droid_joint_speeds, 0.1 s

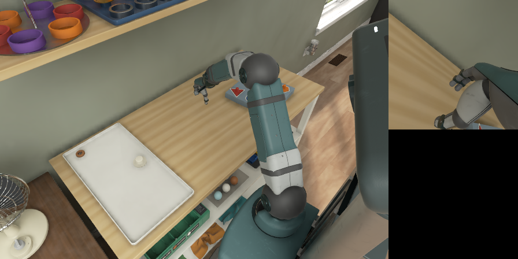R joints 33 36 94 10 -10, 610 -348 115, -1 -12 -99, 91 -42 5, 66, tips 15 6 124, 24 87 126, 6 88 126. Torso joints 619. Base. Camera 16 422 898, 45 -53 -72, -78 -63 -2

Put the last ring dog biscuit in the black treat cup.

[-0.39, 0.00, 0.06, -0.08, -0.24, 0.31, 0.000, 0.000, 0.000, 0.000, 0.000, 0.000, 0.000, 0.000, 0.000, 0.000, 0.000, 0.000, 0.00]
